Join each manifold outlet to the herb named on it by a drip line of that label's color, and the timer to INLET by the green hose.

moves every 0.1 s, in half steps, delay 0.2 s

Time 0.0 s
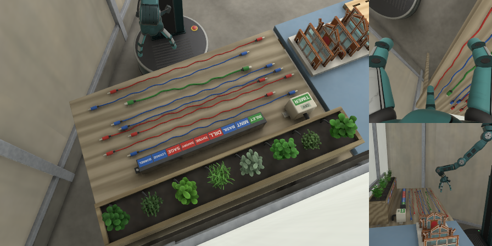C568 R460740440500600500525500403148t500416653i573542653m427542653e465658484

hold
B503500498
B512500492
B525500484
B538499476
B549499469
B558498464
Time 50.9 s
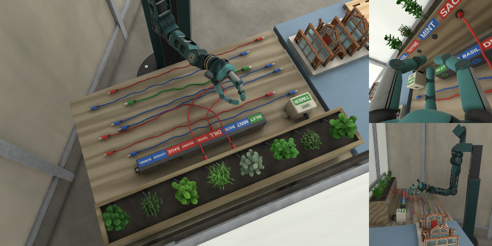C568 R544726367559519422473596504019t500482653i515509652m485509652e468740467

R538520572500442510500
R537518566502442517500
R535516562503444522500
R534516558505448526500
R533520555506450532500
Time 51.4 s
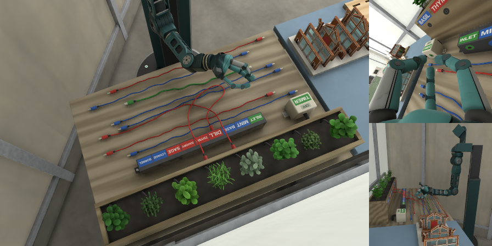C568 R554731386587518454474596489019t500482653i515509652m485509652e467740468

R534524554508452536500
R533532553511456538500
R530538550514460541500
R526542548516464542500
R526544545517468541500
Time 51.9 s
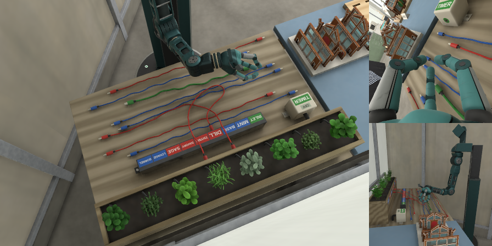C568 R563739404588547499454586477019t500482653i515509652m485509652e473739457

R521542541514476531500
R516534532510486520500
R508520519504494511500
hold
hold
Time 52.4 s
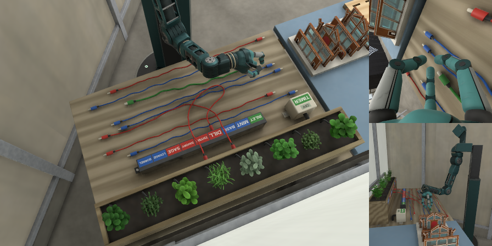C568 R568750415568569526436573474019t500482653i515509652m485509652e481736449

R500500500
R503502502
R520510507501498498500
R536518512501496498500
R545524514500496500500
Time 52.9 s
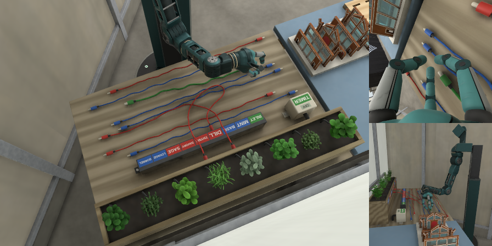C568 R569751416566570527435571474019t500482653i515509652m485509652e481736449

R543526516500496500500
R533528513
R521530509
R511528506
R505520504
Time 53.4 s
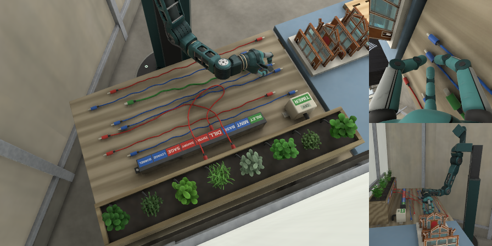C568 R579758420566570529436572472019t500482653i515509652m485509652e486735447

R500510500
hold
Ri501500501
Rm499501501
Ri490494498m510494498
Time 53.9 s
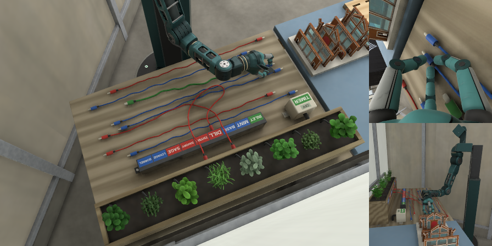C568 R580760421566569529437572472017t500482653i514508652m486508652e486735447

Ri481489492m519489493
Ri480489492
Ri479488488m514492493
Ri478487486m514492492
hold
Ri480489486
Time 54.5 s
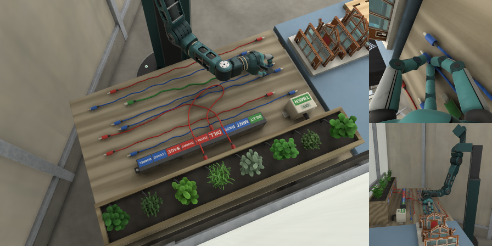C568 R580761420566569529437572472008t500482653i508505652m491505652e486735447

hold
hold
hold
R499488502
R496470499
R491448496
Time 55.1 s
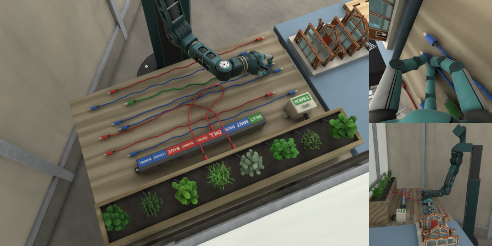C568 R580761420566569529437572472007t500483653i507504652m491505653e486735447

R485438493
R488456496
hold
R500498500
hold
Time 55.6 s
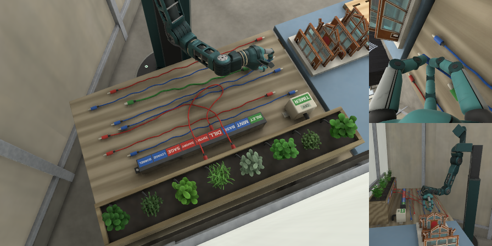C568 R578750420566569529436572472006t500483653i505503651m490506653e486735447

R498496499500502497500
R489480492497512485500
R479460484492524471500
R472452481492532464500
R472452481495534464500
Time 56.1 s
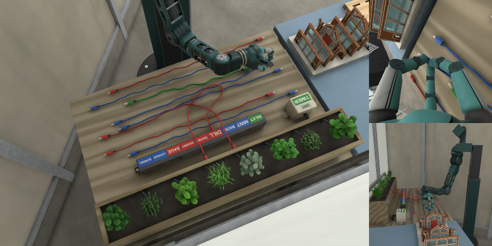C568 R577748419569567527438574473006t500483653i505503651m490506653e484735448

R473458479500536464500
R474462475501538466500
R469470471505542471500
R467476467508544473500
R464484465511544478500
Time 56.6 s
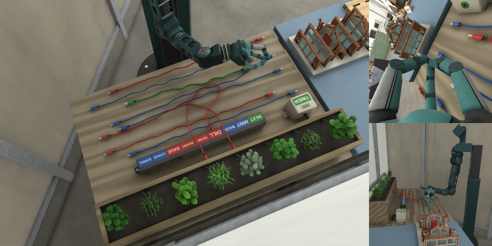C568 R571737413589545503456588485006t500483653i505503651m490506653e472740462

R464490462513546483500
R463496459515546487500
R463500456518546493500
R461502455520546497500
R461500455522544501500
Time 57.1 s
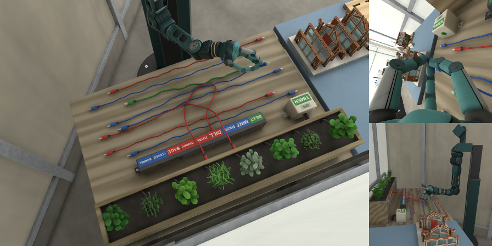C568 R562731402590528467474596510006t500483653i505503651m490506653e463740473

R463504456522540501500
R466506459522538501500
R469518461522536504500
R471524463522536507500
R472536461527536511500
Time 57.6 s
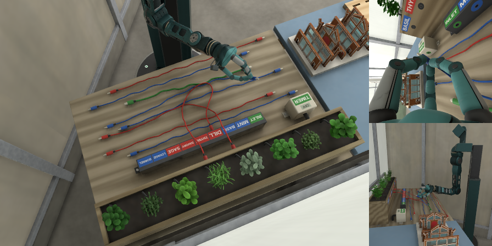C568 R553733392575536444481592533006t500483653i505503651m490506653e460740475

R474546462533534513500
R478554463537532518500
R480556460537528521500
R484550452534524521500
R484542445533522520500
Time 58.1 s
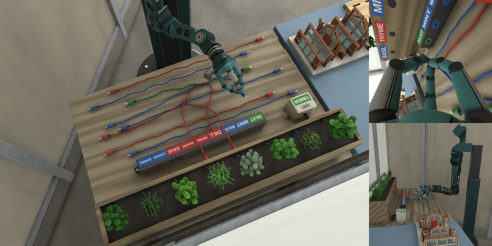C568 R545742382553556436488580559006t500483653i505503651m490506653e465740470

R487528447525516514500
R491516456516510509500
R495508474
R497500490502502501500
R498498499
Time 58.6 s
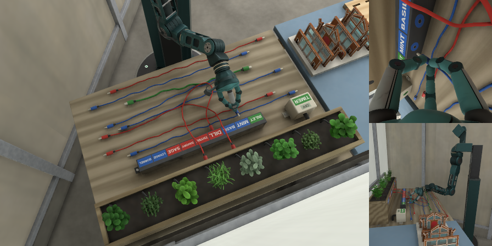C568 R540754369530579447490558581006t500483653i505503651m490506653e477739458

hold
hold
hold
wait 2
R502502494506500502500
R503502487510498503500
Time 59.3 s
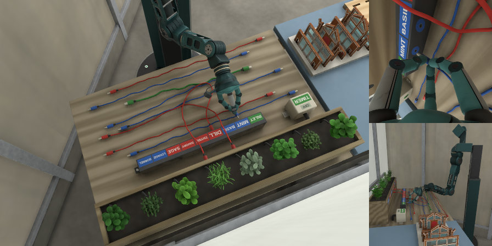C568 R540754367529579447491558581006t500483653i505503651m490506653e478739457

R505500484509498502500
R507500485
R507498485
R507496485
hold
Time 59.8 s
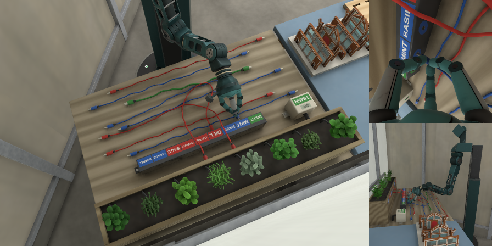C568 R541754364529583451489553584006t500483653i505503651m490506653e481738454

R503498492
hold
hold
hold
hold
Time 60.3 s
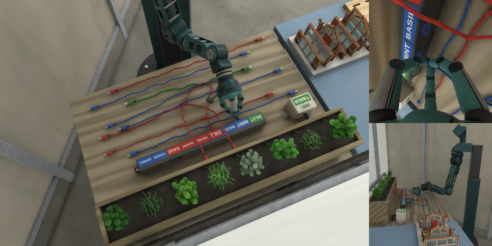C568 R542754363528583452489553584006t500483653i505503651m490506653e482737452

hold
R505498494
R504498491
R504498491
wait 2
Ri512507501m494504499
R506500492496500499500i514508502m493504499
R504504495486496495500i515509502m492505499
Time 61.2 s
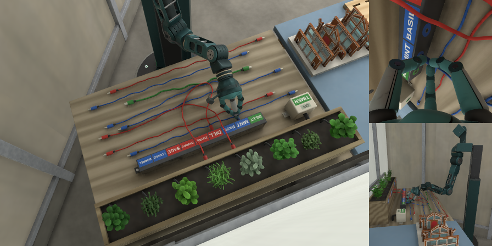C568 R542754363528583452489553584006t500483653i505503651m490505653e482737452

R499510504479490491500i507504501m493504500
R494512511471488488500i499500500m498501501
R497510510471490488500m501499501
R500508507482492494500i497498500
hold
